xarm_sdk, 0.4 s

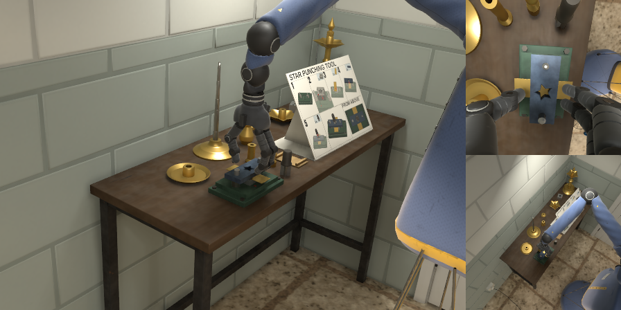R 681 12 87, -1 0 -100, -100 -8 1, 68, tips 0 -46 176, 15 44 178, -15 44 178. Base. Camera -216 1115 741, 60 -69 -41, -74 -67 6
arm.set_servo_cartesian([680.6, 12.4, 87.1, 179.6, -0.1, -85.2])
arm.set_gripper_position(378)
arm.move_thumb(0.0, -45.8, 176.3)
arm.move_index(15.2, 44.4, 177.7)
arm.move_middle(-15.2, 44.4, 177.8)
base.move(0.0, 0.0, 0.0)

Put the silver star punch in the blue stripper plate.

arm.set_servo_cartesian([680.4, 12.2, 90.2, 179.5, -0.1, -85.2])
arm.set_gripper_position(373)
arm.move_thumb(0.0, -44.8, 176.3)
arm.move_index(15.2, 43.4, 177.7)
arm.move_middle(-15.2, 43.4, 177.8)
